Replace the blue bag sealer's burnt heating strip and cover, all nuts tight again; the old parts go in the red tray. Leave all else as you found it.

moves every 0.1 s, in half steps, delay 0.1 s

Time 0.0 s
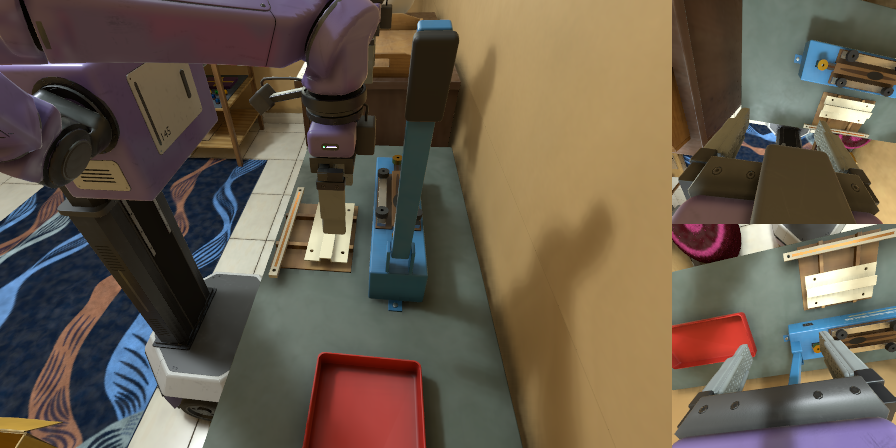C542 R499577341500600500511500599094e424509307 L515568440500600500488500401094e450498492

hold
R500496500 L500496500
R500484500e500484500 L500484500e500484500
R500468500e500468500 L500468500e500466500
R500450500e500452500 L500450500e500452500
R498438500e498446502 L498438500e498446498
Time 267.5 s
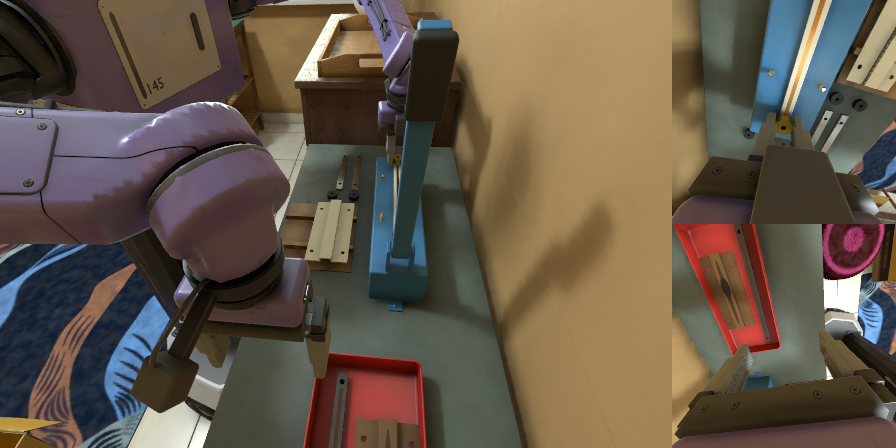C542 R482586290500600500401500511094e400513279 L532610419500600500403500523024e509528495

L500498500500634500500
L498498501500634500500e499512503
L498498501500632500500
L498498501500632500500e496518505
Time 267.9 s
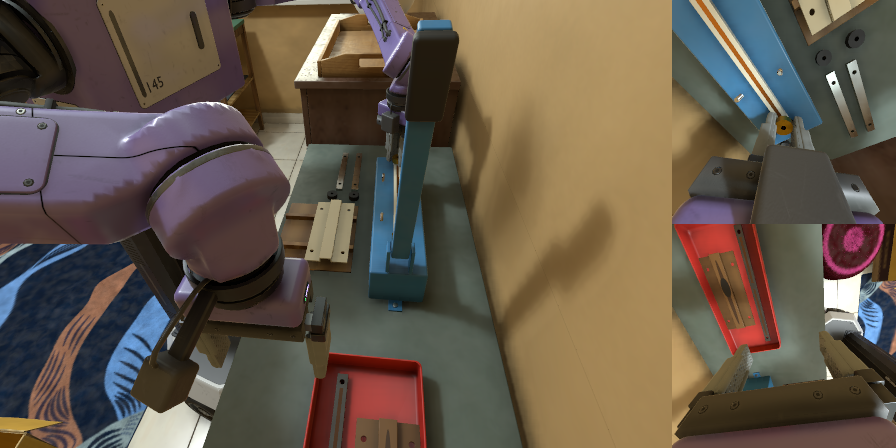C542 R482586290500600500401500511094e400513279 L532610419500600500450500586024e509530496

L498498501500632500500
L498498501500632500500
L498498501500632500500e498514501
L498498501500632500500
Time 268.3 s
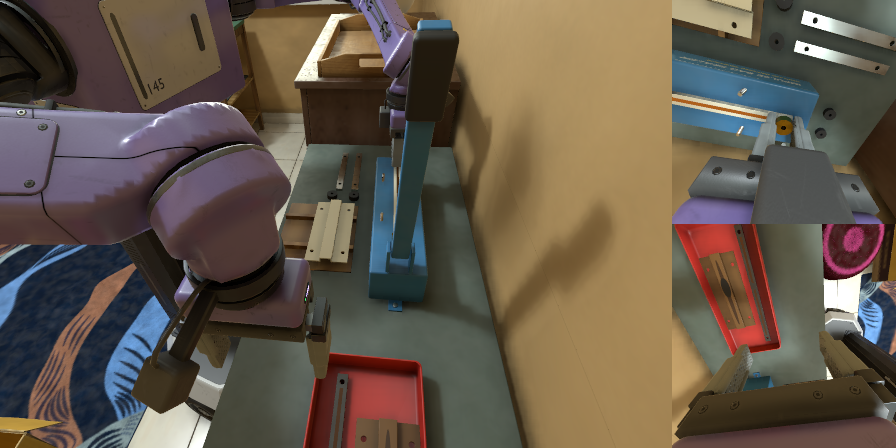C542 R482586290500600500401500511094e400513279 L532610419500600500527500596024e508532496

L498498501500632500500
L498498501500626500500
L498498501500588500500
L498498501500546500500
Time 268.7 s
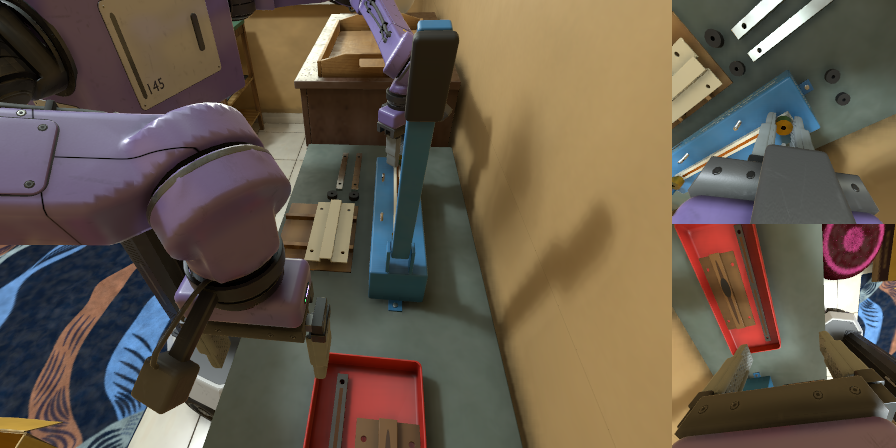C542 R482586290500600500401500511094e400513279 L532610419500600500587500549024e508534496

hold
hold
hold
L498498501500454500510e500502500
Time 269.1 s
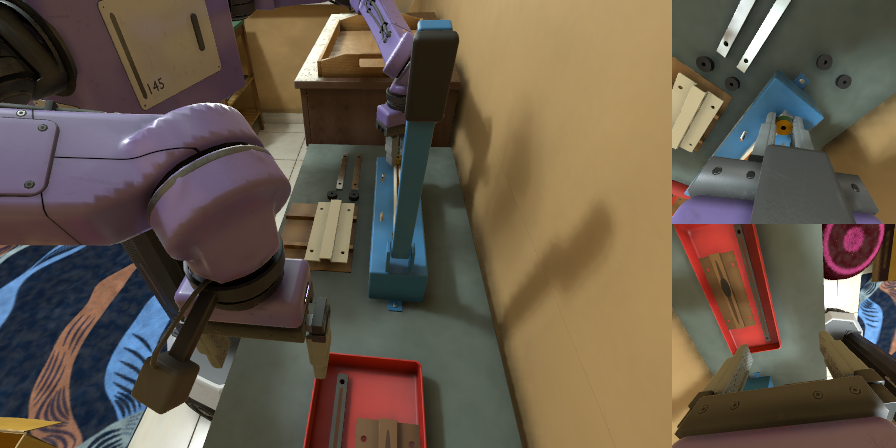C542 R482586290500600500401500511094e400513279 L532610419500600500592500538024e508534496

L498498501500410500508
L500498500500376500500e499494503
L500500500500370500500
L500502500500368500500
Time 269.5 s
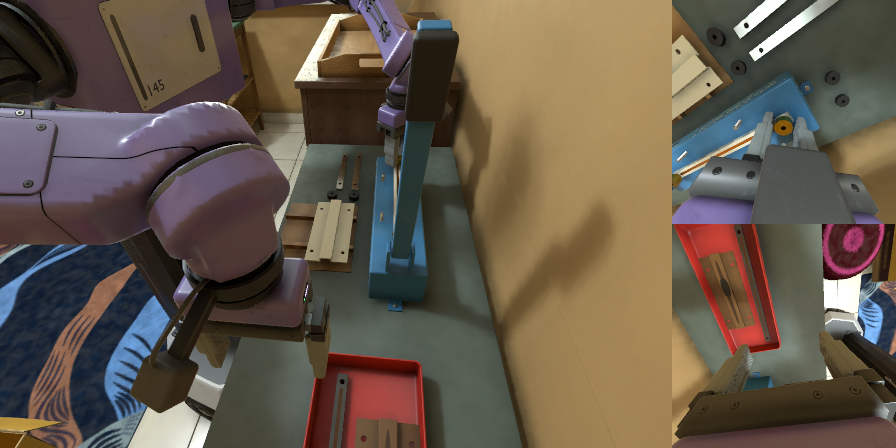C542 R482585290500600500401500511094e400513279 L531610419500600500561500580032e508533496

L500502500500368500500e503490494
L500500500500368500500
L500500500500368500500e501492497
L500498500500368500500
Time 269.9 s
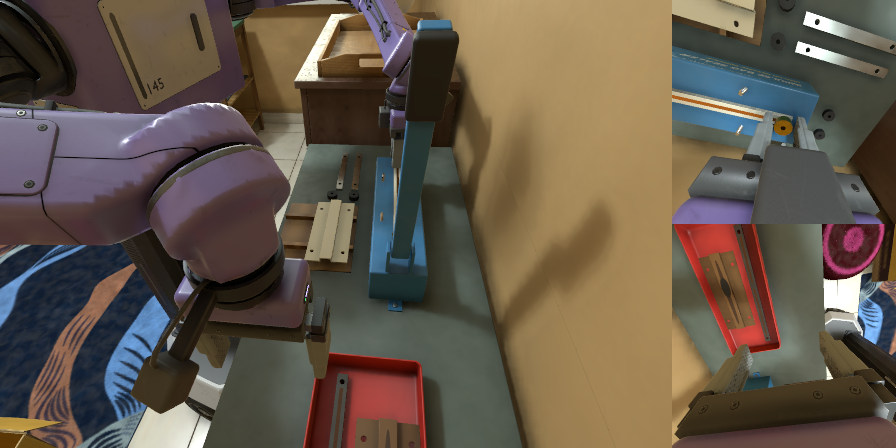C542 R482586290500600500401500511094e400513279 L531610419500600500485500599032e508531496

L500500500500368500500
L500500500500366500500e503490496
L500500500500368500500
L500500500500368500500
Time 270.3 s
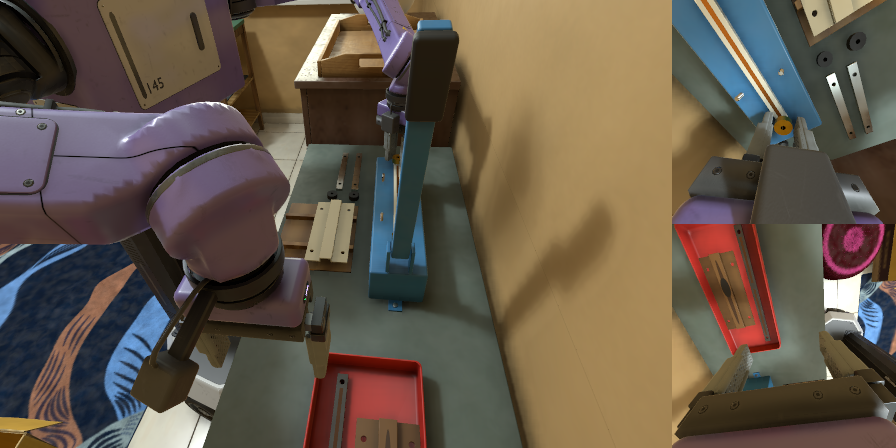C542 R482586290500600500401500511094e400512279 L531610419500600500418500557032e509528495

L501500502500368500500e501486497
L500500500500368500500
L500498500500368500500e501488497
L500498500500368500500
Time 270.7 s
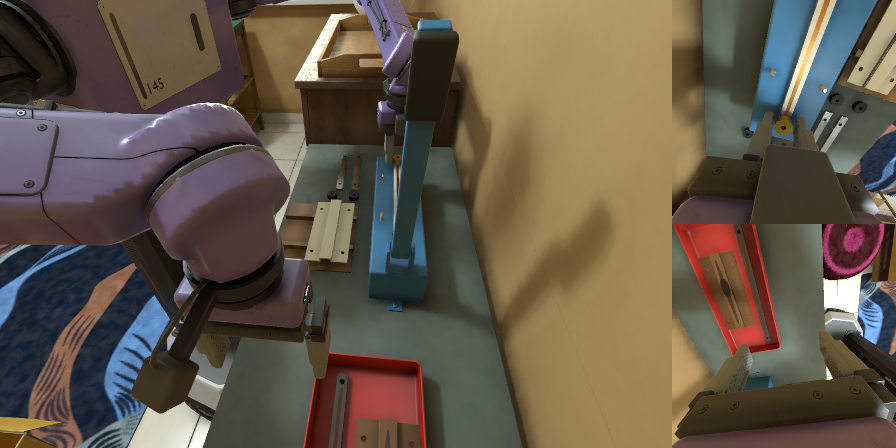C542 R482586290500600500401500511094e400513279 L532610419501600500402501480032e509526494

L498500501501366502500e501486497
L500500500500366500500
L500500500500368500500
L502498499500368500500e502484495
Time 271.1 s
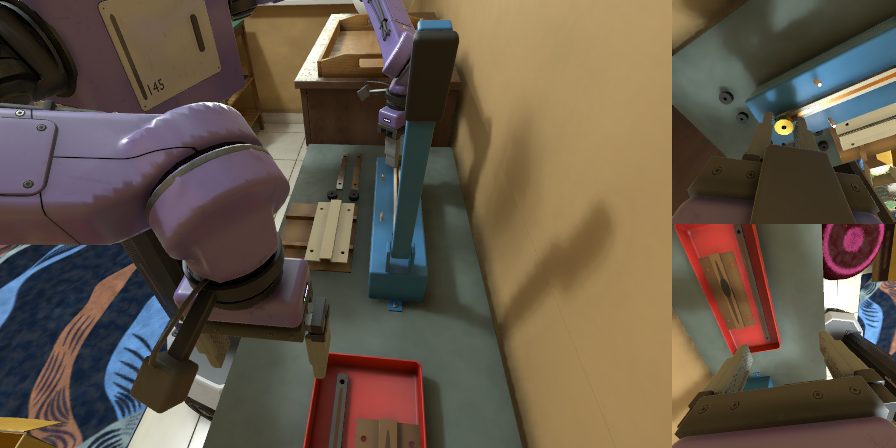C542 R482586290500600500401500511094e400513279 L531610419500600500447500415032e510523493

L500500500500368500500
L500500500498368501500
L500500500500368500500e501482493
L500500500500368500500
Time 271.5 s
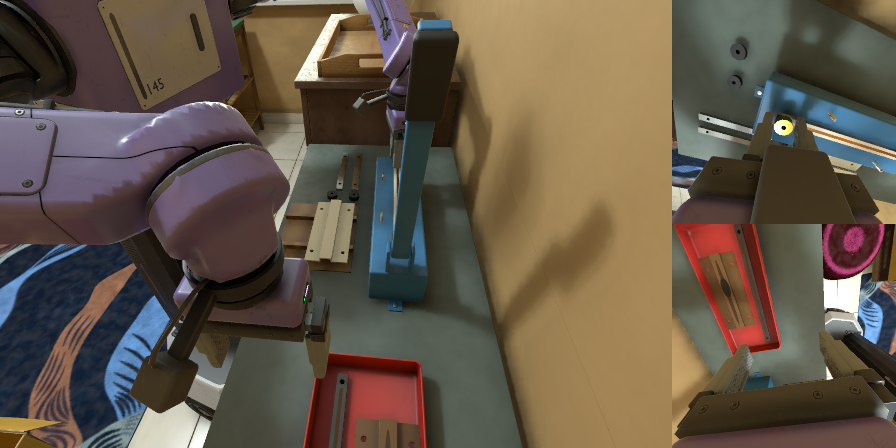C542 R482586290500600500401500511094e400513279 L532610419500600500524500403032e510520492

L498500501500382500487e500486496
L500500500499458498500
L500498500499542498500e499512507
L500500500500604500500
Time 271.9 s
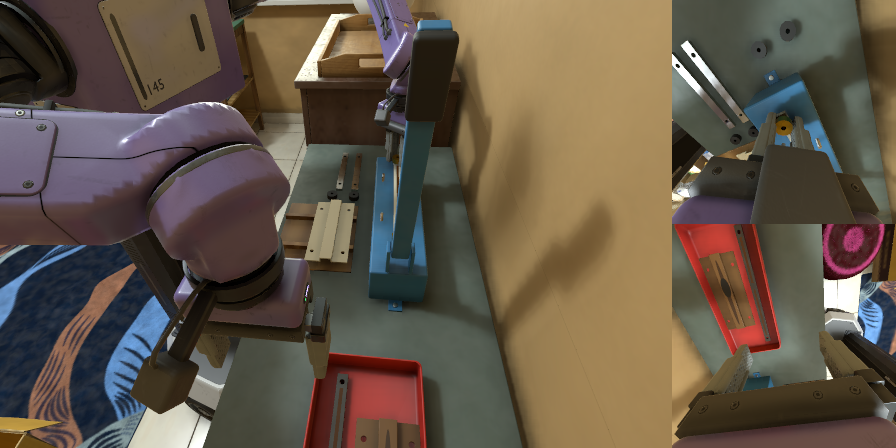C542 R482586290500600500401500511094e400513279 L532610419500600500569500428024e510518491

L500500500500626500500
L498500501500632500495e497518511
L498500501500634500500
L498500501500634500500e497520511
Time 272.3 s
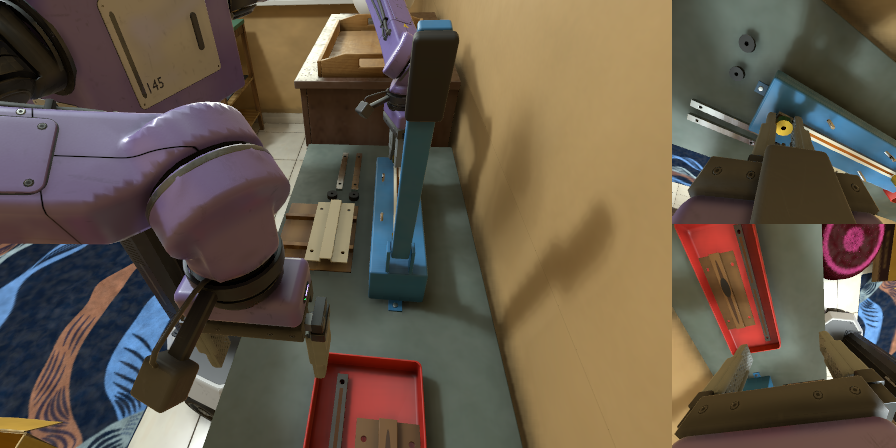C542 R482586290500600500401500511094e400513279 L532610419500600500502500400024e510522493

L498498501500632500500
L498498501500632500500e500520504
L498498501500632500500
L498498501500632500500e498518505
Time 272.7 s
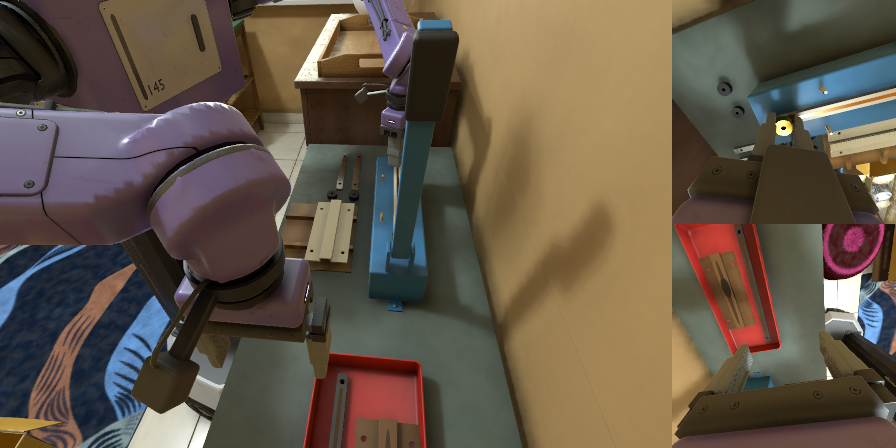C542 R482586290500600500401500511094e400512279 L532610419500600500429500430024e509525494

L498498501500632500500
L498498501500632500500e499518503
L500498500500634500500
L500498500500632500500e499516503
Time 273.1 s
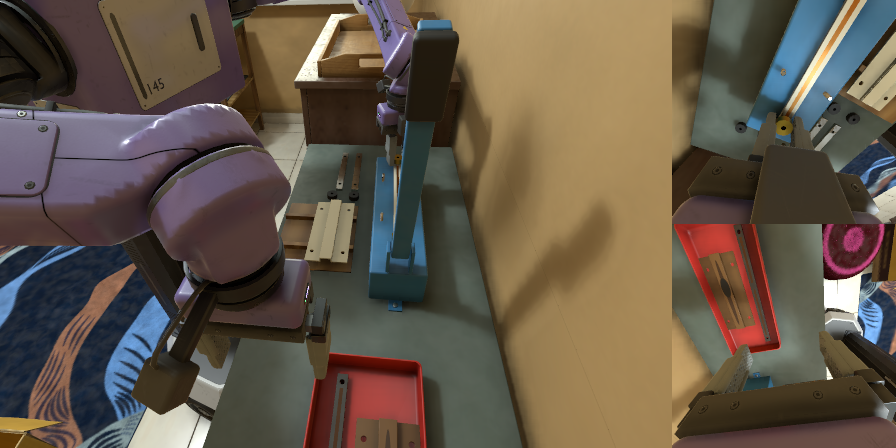C542 R482586290500600500401500511094e400512279 L532610419500600500400500503024e509527495

L500498500500632500500
L500498500500632500500
L500498500500634500500e498512505
L498498501500634500500
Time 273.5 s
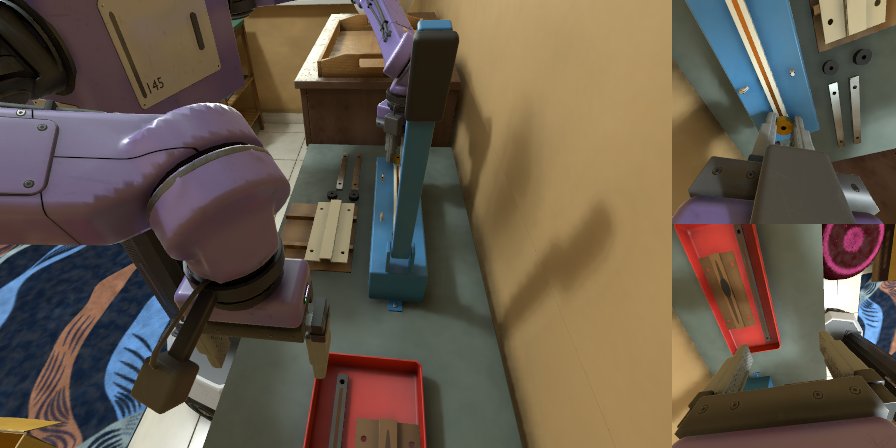C542 R482586290500600500401500511094e400513279 L532610419500600500433500574024e509529495

L498498501500632500500e495516507
L498498501499632498500
L500498500500632500500
L500498500500632500500e497512504
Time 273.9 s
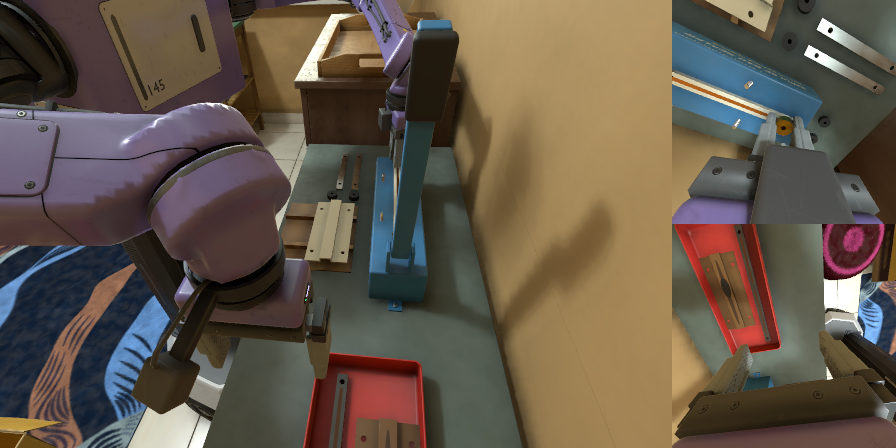C542 R482586290500600500401500511094e400513279 L532610419500600500508500600024e509532496

L500498500500632500500
L500498500500632500500
L500498500500626500500e497512504
L500498500500588500500
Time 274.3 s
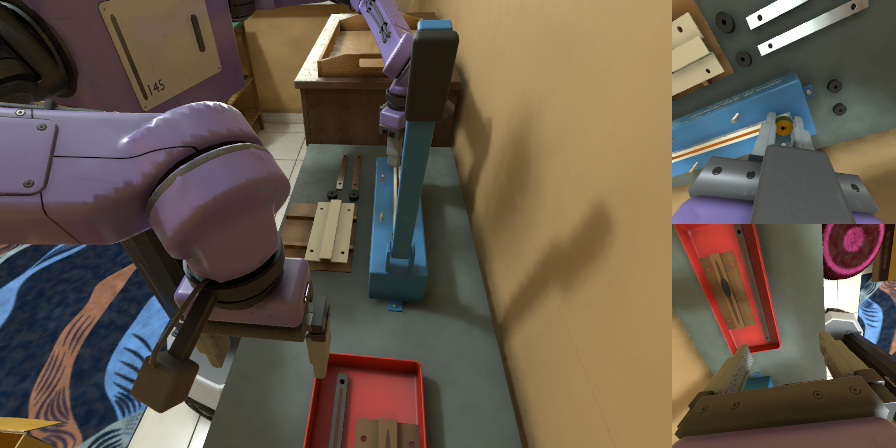C542 R482586290500600500401500511094e400513279 L532610419500600500577500564024e508534496

L498498501500546500500
hold
hold
hold
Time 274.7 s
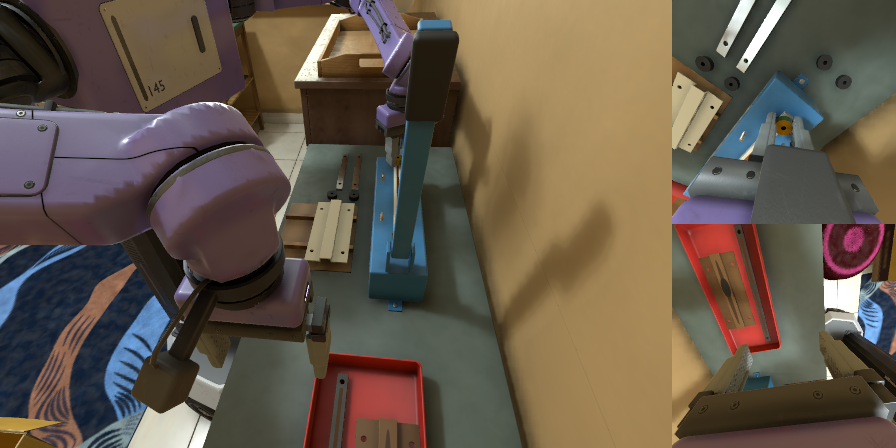C542 R482586290500600500401500511094e400513279 L532610419500600500592500539024e508535497

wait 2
L500498500500454500510
L500498500500410500508e500496500
L500498500500378500500
L498500501500370500500
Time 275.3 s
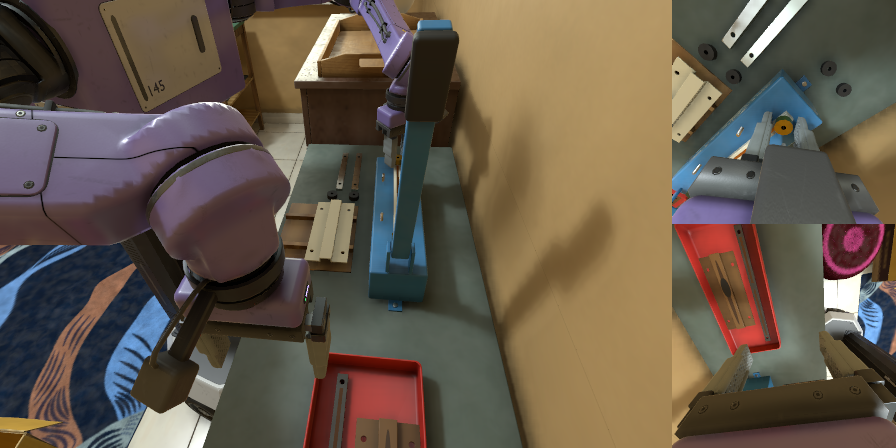C542 R482585290500600500401500511094e400513279 L532610419500600500575500566032e508534496

L500500500500368500500
L500500500500366500500e502488499
L500500500500368500500
L500500500500368500500e503490498
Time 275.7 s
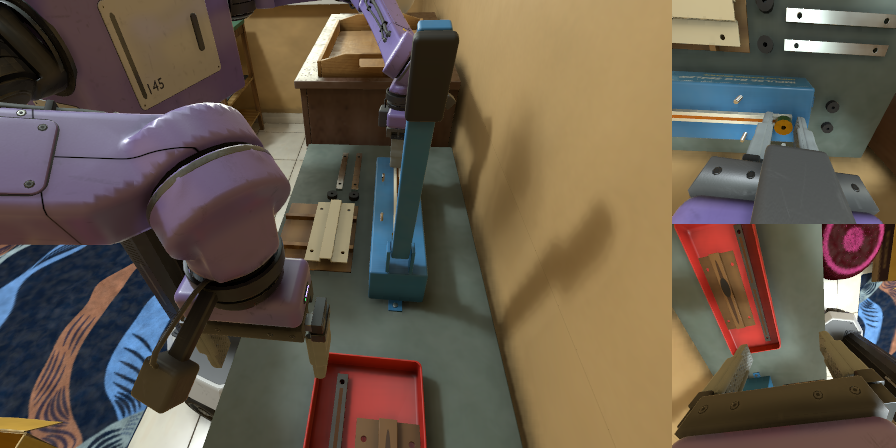C542 R482586290500600500401500511094e400513279 L532610419500600500505500600032e509531496

L500500500500368500500
L500500500500368500500e503492496
L500500500500368500500
L500500500500368500500
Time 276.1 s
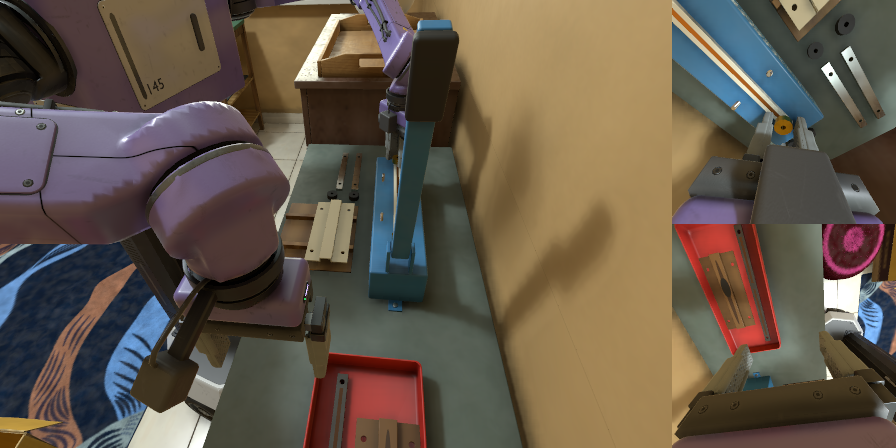C542 R482586290500600500401500511094e400513279 L532610419500600500431500573032e509529495

L500500500500368500500e501488497
L500500500500366500500
L498500501500366500500
L498498501500368500500e501486497
